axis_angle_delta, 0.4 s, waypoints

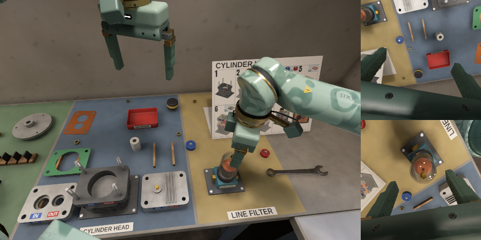R 425 -29 186, 0 0 -100, -100 -1 0, 80. L 423 213 382, 0 0 -100, 0 100 0, 110. Base. Head 19 47. Camera 125 26 584, 65 22 -73, 33 -95 0

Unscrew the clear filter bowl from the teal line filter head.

right position: -0.5 0.3 -8.2; rotation: -0.02 -0.01 -1.00 20.4
base: 0.0 0.0 0.0
head: -0.1 -0.1
